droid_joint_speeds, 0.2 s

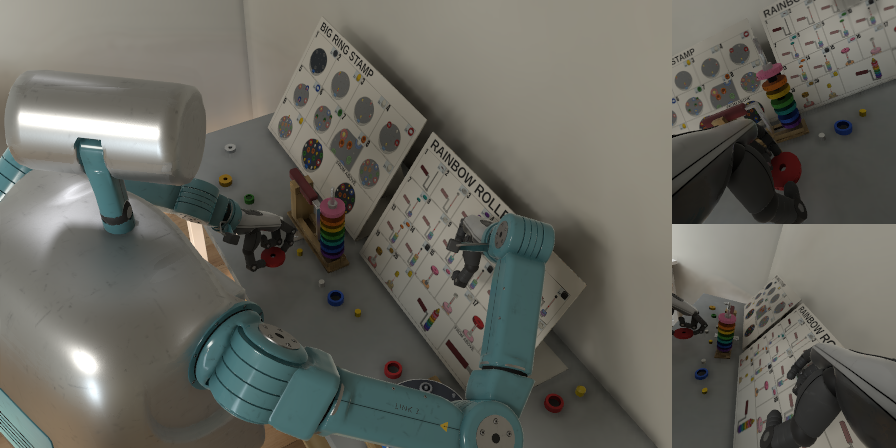R joints 52 47 -29 97 80 -79 2, 519 -230 1002, -17 26 -95, 82 57 0, 32, tips 16 14 109, 15 80 109, 7 44 74. L joints 40 47 -66 125 20 -64 76, 416 105 843, -3 -31 -95, -100 8 0, 26, tips 16 -19 106, 16 -76 108, 7 -44 65. Torso joints 310. Base. Camera -254 -628 1975, 53 45 -72, 66 -75 1

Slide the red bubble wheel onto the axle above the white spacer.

[0.00, 0.00, 0.00, 0.00, 0.00, 0.00, 0.00, 0.66, 0.000, 0.000, 0.000, 0.000, 0.000, 0.000, 0.000, 0.000, 0.000, 0.31, -0.05, 0.19, 0.21, 0.42, -0.41, -0.08, 0.88, 0.000, 0.000, 0.000, 0.000, 0.000, 0.000, 0.000, 0.000, 0.000, 0.000, 0.000, 0.000, 0.00]
